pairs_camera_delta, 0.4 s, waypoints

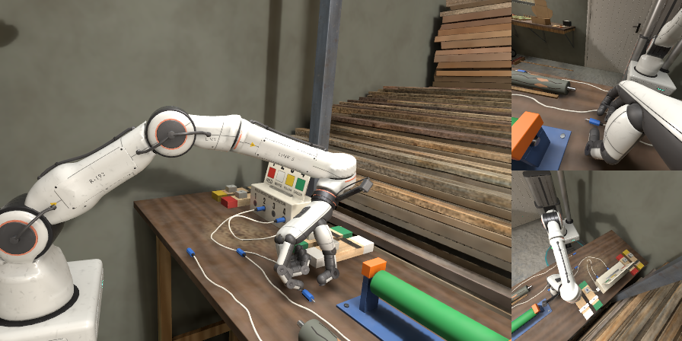R 119 255 771, 12 98 -17, -92 5 -38, 19, tips 24 38 154, 24 95 157, 9 62 105, -14 57 94, -30 55 84. Base. Camera 443, 5 -97 -24

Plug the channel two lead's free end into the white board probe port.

position x=-1 y=+2 z=+0 rotation rx=+0.2 ry=-0.1 rz=-0.1 grip=-1 thumb thumb_x=+0 thumb_y=+2 thumb_z=+0 index index_x=+0 index_y=-1 index_z=-1 middle middle_x=+0 middle_y=+0 middle_z=-1 ring ring_x=+0 ring_y=+0 ring_z=-1 little little_x=+0 little_y=+0 little_z=+0 | base forward=+0 left=+0 turn_left=+0.0
